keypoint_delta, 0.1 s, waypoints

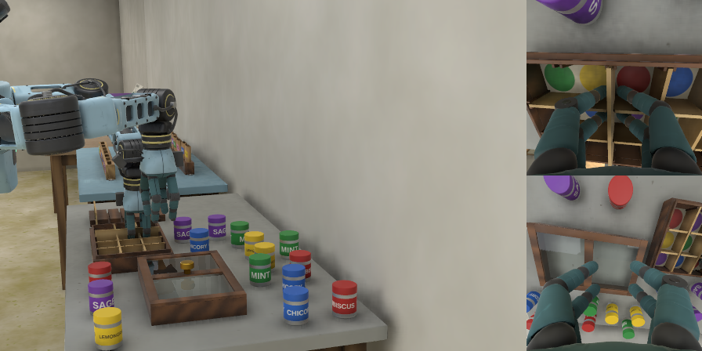R -219 341 1374, 0 100 0, -41 0 91, 41, tips 19 -29 131, 19 29 131, -19 29 131, -19 -29 131. L -317 474 1629, -3 100 8, 27 9 -96, 9, tips 19 11 130, 19 -14 131, -19 -14 131, -19 11 130. Base. Camera 502, 0 19 98, 100 1 0

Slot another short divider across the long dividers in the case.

R500500501501501495498501503t500500500i500500500m500500500r500500500 L497486512510498477507503486t500503501i500500500m500500500r500503501
